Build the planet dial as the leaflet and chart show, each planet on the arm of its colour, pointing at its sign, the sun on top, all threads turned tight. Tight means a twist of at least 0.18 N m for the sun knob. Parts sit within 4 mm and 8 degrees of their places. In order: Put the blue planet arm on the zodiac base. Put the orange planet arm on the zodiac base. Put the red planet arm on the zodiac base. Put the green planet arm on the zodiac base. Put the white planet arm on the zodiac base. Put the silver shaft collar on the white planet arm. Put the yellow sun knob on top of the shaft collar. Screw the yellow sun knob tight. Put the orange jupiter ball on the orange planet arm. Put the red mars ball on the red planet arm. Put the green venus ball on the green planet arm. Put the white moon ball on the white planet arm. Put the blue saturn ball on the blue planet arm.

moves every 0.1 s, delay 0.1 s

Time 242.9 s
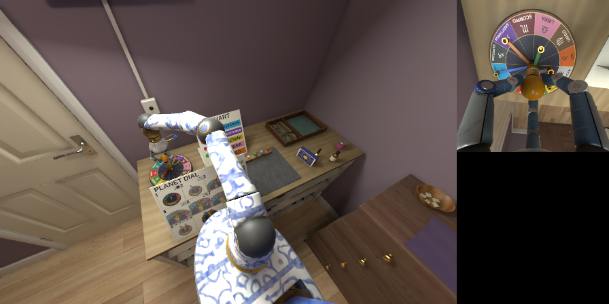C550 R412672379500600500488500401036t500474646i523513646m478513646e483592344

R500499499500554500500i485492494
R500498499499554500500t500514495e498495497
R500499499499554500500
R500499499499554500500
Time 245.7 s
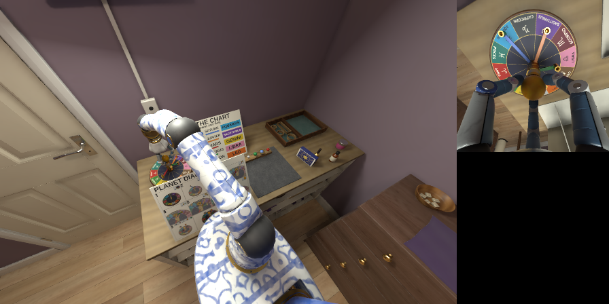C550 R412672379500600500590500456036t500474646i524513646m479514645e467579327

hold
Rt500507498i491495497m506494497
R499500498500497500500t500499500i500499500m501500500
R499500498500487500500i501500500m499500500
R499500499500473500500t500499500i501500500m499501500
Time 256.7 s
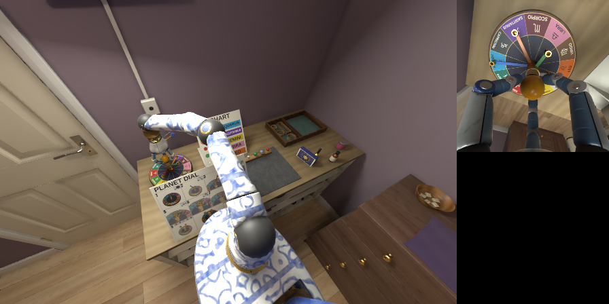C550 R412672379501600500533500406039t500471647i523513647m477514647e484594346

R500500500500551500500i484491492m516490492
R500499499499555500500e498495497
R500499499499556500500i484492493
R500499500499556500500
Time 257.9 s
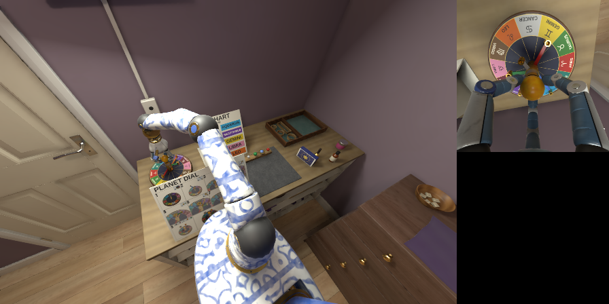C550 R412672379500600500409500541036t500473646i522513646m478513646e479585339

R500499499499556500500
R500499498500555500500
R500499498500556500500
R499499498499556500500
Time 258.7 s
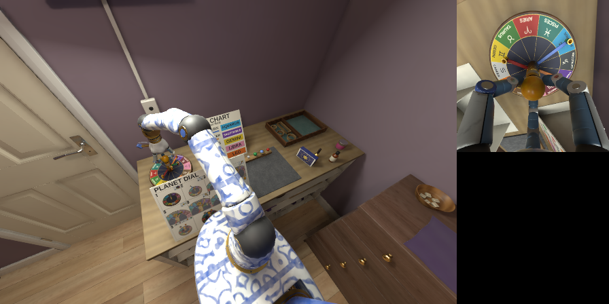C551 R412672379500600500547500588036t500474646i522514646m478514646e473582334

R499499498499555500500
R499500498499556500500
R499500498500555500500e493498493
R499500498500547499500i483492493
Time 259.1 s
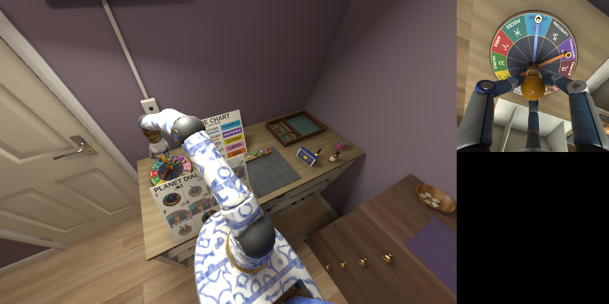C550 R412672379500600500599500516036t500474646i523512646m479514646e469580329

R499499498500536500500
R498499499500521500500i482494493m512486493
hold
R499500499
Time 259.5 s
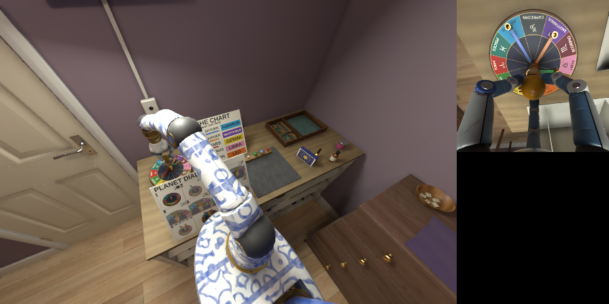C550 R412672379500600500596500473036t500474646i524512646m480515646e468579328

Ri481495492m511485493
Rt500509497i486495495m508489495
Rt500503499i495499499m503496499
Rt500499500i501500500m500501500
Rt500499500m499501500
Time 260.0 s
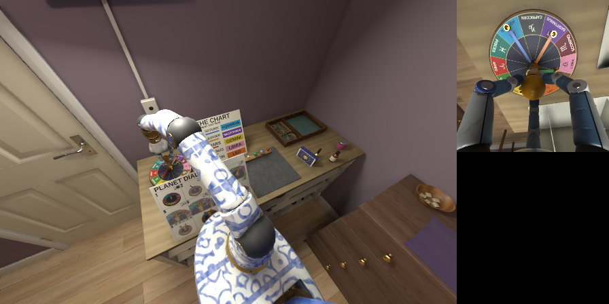C550 R412672379500600500596500472038t500473646i525512647m480515646e467579328

Rt500498500i501501500m498500500
Rt500498500i501501500m498500500
Rt500495500i503503500m494502500
Ri502503499m494502500
Rt500497500m495501500
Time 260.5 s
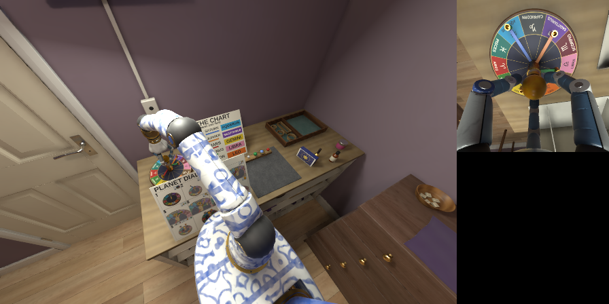C550 R412672379500600500596500472044t500470646i528514647m477517647e467579328

Rm497499500
R500499500500498500500t500499500i500501500
R500499500500488500500
R500500500500476500500
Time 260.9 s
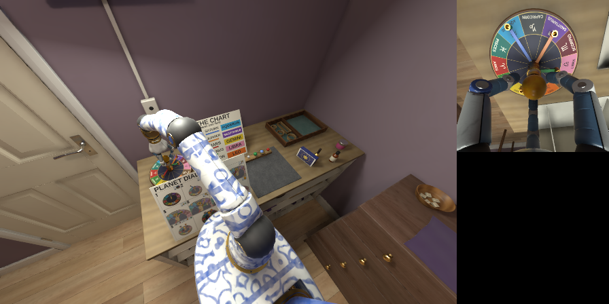C550 R412672379500600500597500475051t500467646i529516646m471517647e468579328

R501500500500463500500
R500499500500454501500
R500499500500451501500
R501500500500451500500e509504510
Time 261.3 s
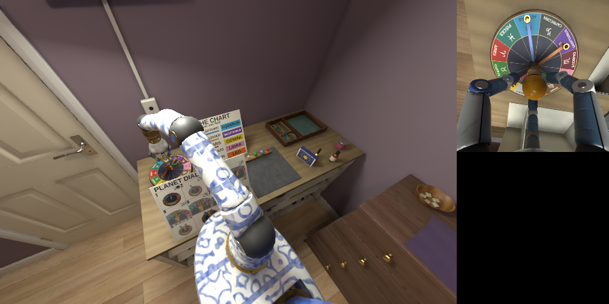C550 R412672379500600500597500523051t500466646i529517646m471517647e469580330

R500500500500450500500
R500500501500450501500
R500500500500450501500
R501499500501450501500
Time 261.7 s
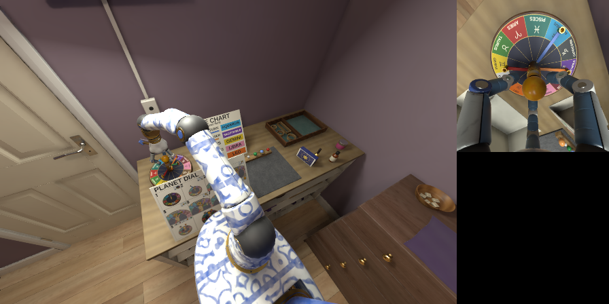C550 R412672379500600500558500582051t500466646i529517646m471517647e473581333

R500499500501450500500
R500499500500452500500t500502500i498499500m502499500
R500500500500459500500t500504500i496498500m504498500e507506508
R500500500500468500500t500504500
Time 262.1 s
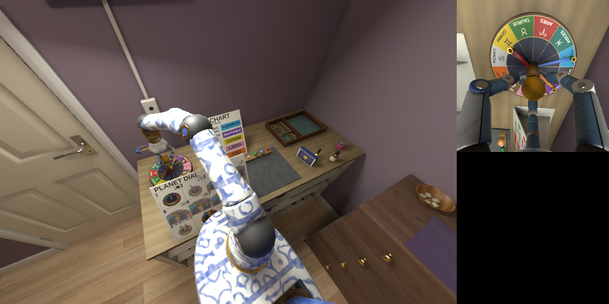C550 R412672379500600500489500599050t500467646i529517646m472516647e475582336

R501500500500482500500t500504500i496498500m504497500
Rt500504500i496498500m501499500
R500500500500499500500t500504500
R500500500500502500500t500504500i496498500
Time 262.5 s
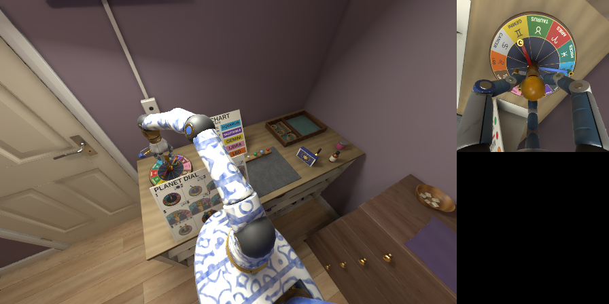C550 R412672379500600500459500591041t500472646i524514646m474514647e477584337

R500500500500512500500t500502499i497498499m504498498
R500500500500525500500t500508497i490494496m513493495
R500500500499537500500t500514494i482491491m519488491
R500499499499546500500t500516493i479491490m520486490
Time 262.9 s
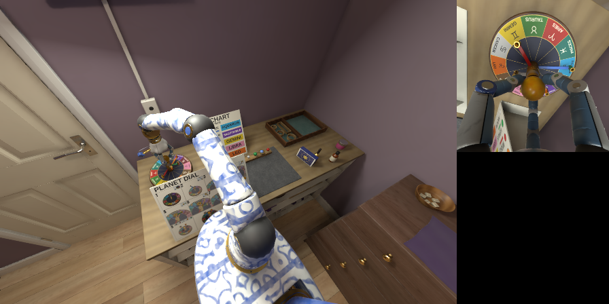C550 R412672379500600500483500598037t500475646i524511646m477516646e475583336

R500499499500550500500i478495491m517483491
R499499499500550500500t500514494i477496491m515481491
R500499500500550500500i476497491m514480491e494497494
R500499499500551499500i476498491m514479491
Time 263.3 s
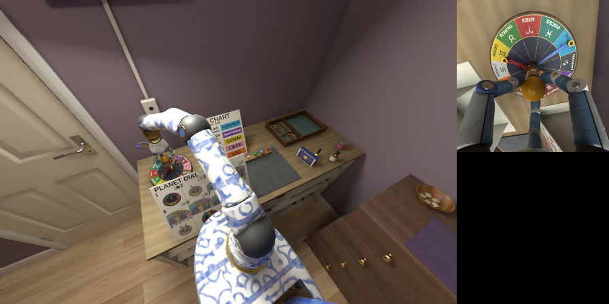C550 R412672379500600500543500590036t500476645i525508646m480518646e473581334

R500499499500551499500i476500491m513477491
R500499499499551500500i474502490
R501499499499551500500i473506491m512475490
R502499499500550499500i472509491m512474489e495497494
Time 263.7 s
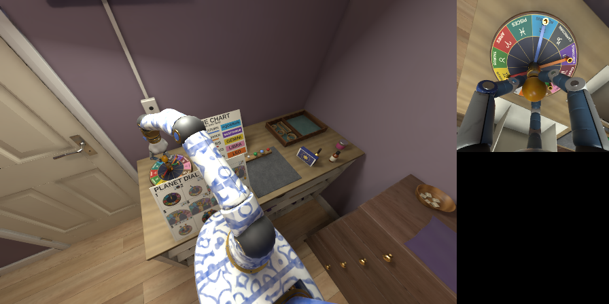C550 R412672379500600500592500539035t500478645i526503645m479519646e470580330

R503498499500543499500t501510496i472511491m516476488
R505498499500534499500t501506498i471512491m520487489
R506498498500520499500t500506497i479502492m518504494
Rm514508498
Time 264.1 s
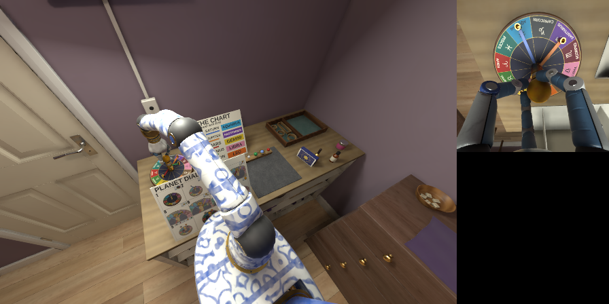C551 R411672379500600500597500476023t500485642i524500644m482495640e468580328

R506498496499502500500t500508498i476501492m516506497
Rt500507498
Rt500508497i475501491m516505496
R506499497500500499500i475499491m515503496
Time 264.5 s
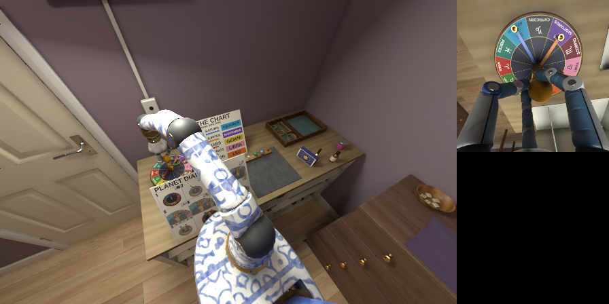C551 R411672379499600500596501472021t500486643i525498645m484495641e468580328

Rt500502499i481502494m509506498
Rt500490502i493510499m497513503
Rt500482503i503516501m488518505
Rt500482503i505518502m486520506
Rt500489502i504519502m487518504
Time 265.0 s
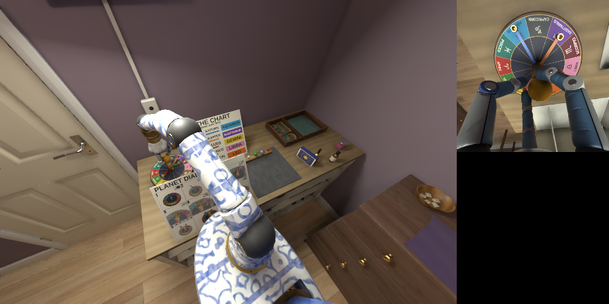C551 R411672379500600500596500472032t500477645i528499645m479501643e468580328

Ri501513500m494510501
Rt500499500i499509500m500503500
R500500500500498500500i498501500
R500500500500488500500i498498500
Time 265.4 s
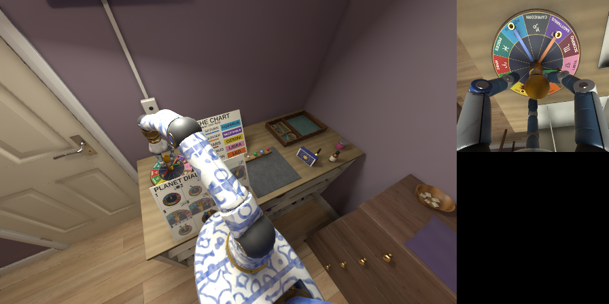C550 R412672379500600500596500472056t500466647i531520646m469518647e468579328

R500500500500475500500i499496500
R501499501500463500500
R501499500500455500500
R500499500500451501500
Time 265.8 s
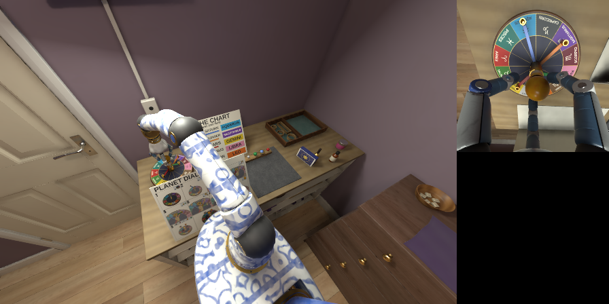C550 R412672379500600500599500513053t500466647i530517647m470517647e469580330

R500500500500450501500e509503509
R500500500501450501500
R500500500501450500500
R500500500500450500500
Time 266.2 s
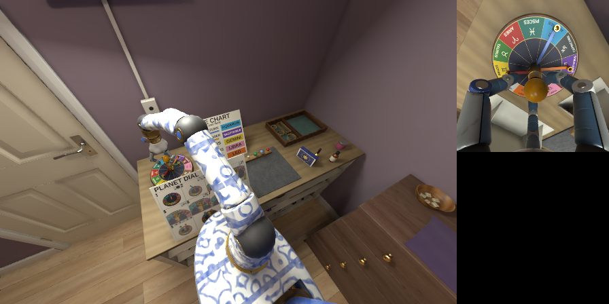C550 R412672379500600500565500576052t500466647i530517647m470517647e472581333

R500500500500450500500
R500499501500451501500m502499499e509505509
R500499500500452501500t500503500i498499500m501499499
R500500500500458500500t500505500i496498500
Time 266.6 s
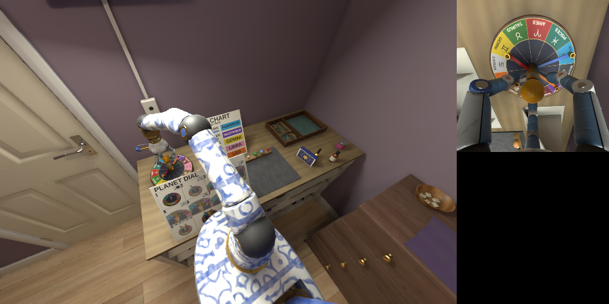C550 R412672379500600500507500600053t500466647i530517647m470517647e475582335

R500500500500468500500t500505500i496498500m501500500
R500500500500482500500t500505500i496498500m500501500
Rt500505500i496498500
R500500500500499500500t500502500i496498500
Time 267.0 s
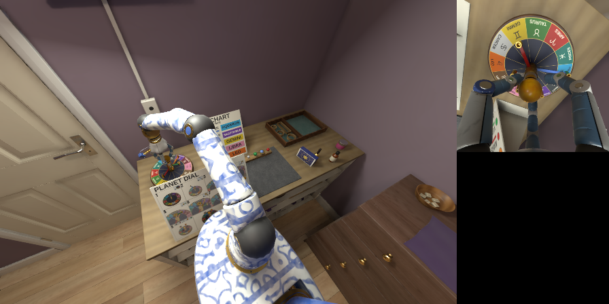C550 R412672379500600500460500592045t500472647i526515647m470517646e476584337

R500499500500502500500t500499500i496497500
R500500500500512500500i496497500
R500500500500525500500i496497500
R500500500500537500500i496498500
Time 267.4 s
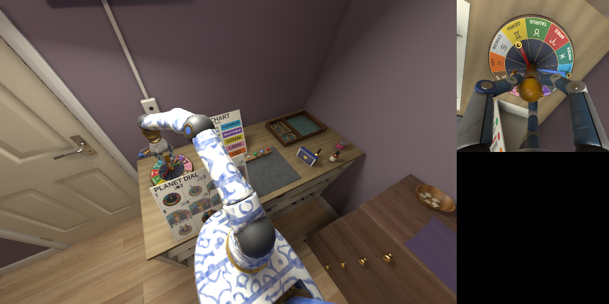C550 R412672379500600500470500595042t500472647i520511647m470517646e476583336

R500499500500545500500i495498500
R500500500499549500500t500502499i498500499m501499500e496497495
R501500499499550499500t500509497i489495495m510493497
R501500500500550499500t500516494i480490489m520487492
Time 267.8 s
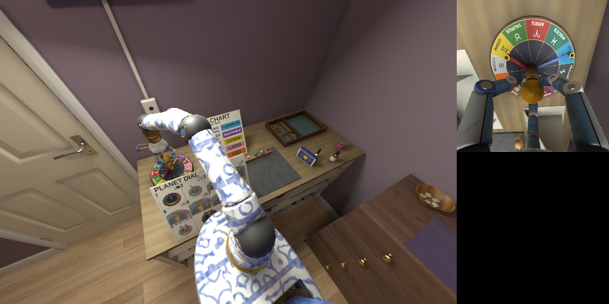C550 R411672379500600500526500597041t500472647i519510647m469519647e474582335

R501499499500550499500t500518492i474488484m525484488
R501499498500550500500i474493486
R500498498500550500500t500513494i472498487m518477490e495496494
R500497498500551500500i472504488m513472490
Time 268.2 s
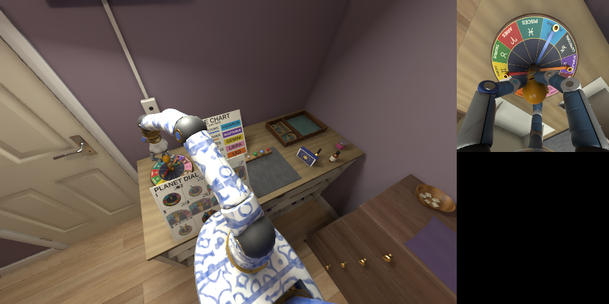C551 R412673379500600500584500555033t500480644i521498644m479525645e471581331

R500497497500550500500i472508489m509467490
R501496497500543500500i474513491m507465490
R502496498500534500500i473517491m509466489
R504496498500520499500t500511496i473504489m522491491
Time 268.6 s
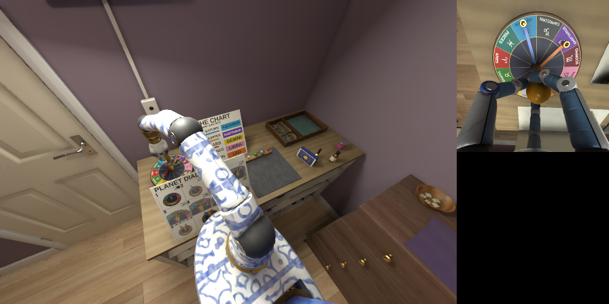C551 R411673379500600500599500489025t500485642i518492642m476510644e469580329

Ri477499489m516505497
Rt500505499i480496489
Rt500506498i479496489m510504498
Rt500506498i480495489m509502498
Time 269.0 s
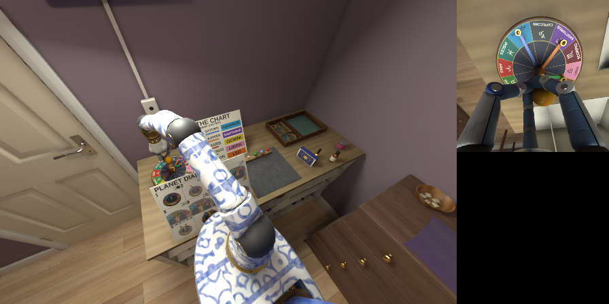C550 R412673379500600500596500472004t500493640i510497642m489497638e467580328

Rt500498501i488500494m503505501
Rt500484504i505510501m491512506
Rt500475505i518517503m482517507
Rt500478505i520519504m480519508
Rt500488502i519520503m483518505
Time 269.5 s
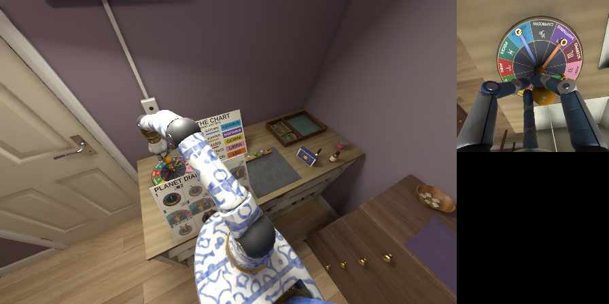C550 R411672379500600500596500472021t500479645i515500643m482502642e467579328

Ri513517501m492512502
Ri504507500m500504500
R500500500500498500500i497500500m503499499
R500500500500488500500i495496500
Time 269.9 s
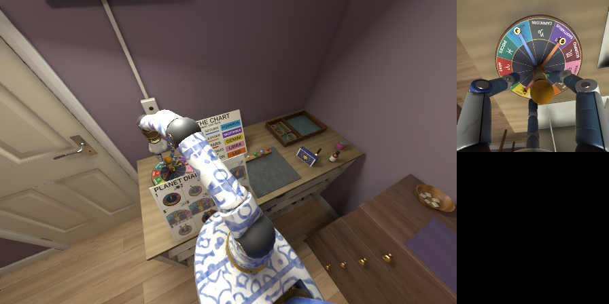C550 R412672379501600500596500472058t500467647i535521646m468520647e467579328

R500500500500475501500m502498500
R500499500500463501500i498498500
R501499501500454500500e509503509
R501499501500451500500
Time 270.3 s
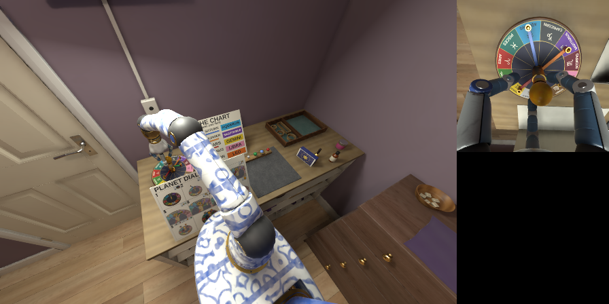C550 R412672379500600500600500505053t500467647i530517646m468516647e469579329

R501499502500450500500m505502499
R502500503501450501500m509504499
R501500503501450501500m512505499
R501499504500449501500m516506498
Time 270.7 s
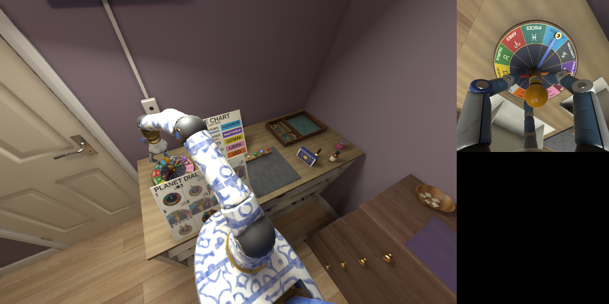C550 R412672378500600500566500575057t500467647i529517646m460513647e473580333

R499499503500449500500m518505497e508508510
R498499502501449500500m517501497
R499499500500451501500t500503500i498499500m505499499
R500500499500458501500t500505500i496498500m496498500
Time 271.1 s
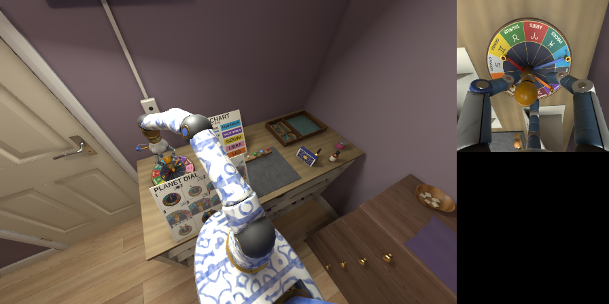C550 R412672379500600500497500600050t500467647i529517646m475520646e476583336

R500500500500468500500t500505500m493499501
R500500500500482500500t500499500i496498500
R502500502500493500500t500499499i496498500
R503500502i496498500
